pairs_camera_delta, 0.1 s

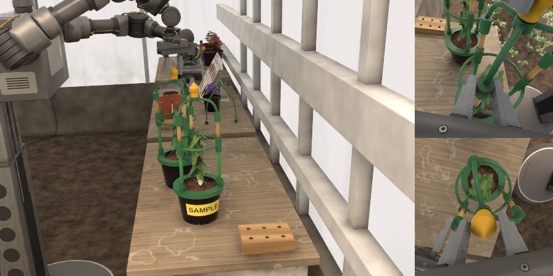R -127 -251 1723, 3 94 34, -86 19 -46, 39. L -84 -190 1814, -9 82 -57, -99 -1 14, 21. Base. Camera 805, -4 -94 -34

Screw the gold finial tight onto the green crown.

R: position x=+1 y=+0 z=-1 rotation rx=-1.0 ry=-26.2 rz=-9.9 | L: position x=+0 y=+0 z=+0 rotation rx=+0.0 ry=+0.0 rz=+0.1 grip=-4 | base forward=+0 left=+0 turn_left=+0.0
